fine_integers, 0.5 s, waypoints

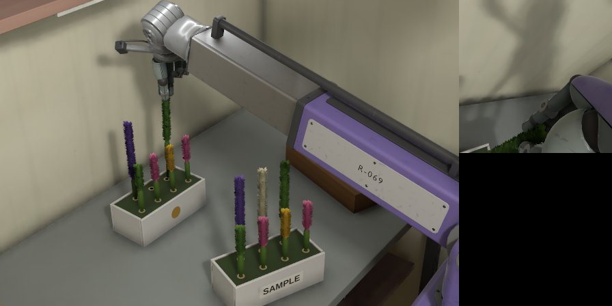R 816 -139 292, 0 -1 -100, 61 -79 1, 8, tips 16 36 121, 24 60 122, 6 58 123, -8 28 64, -17 31 57. Camera -139 899 986, 52 -68 -52, -80 -59 -2
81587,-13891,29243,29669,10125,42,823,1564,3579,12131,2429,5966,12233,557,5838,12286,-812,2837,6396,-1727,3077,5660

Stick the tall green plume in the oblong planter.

82119,-13532,29134,29671,10125,40,0,1702,5528,11330,2256,5118,12005,604,4725,11784,-819,2852,6302,-1634,3088,5715
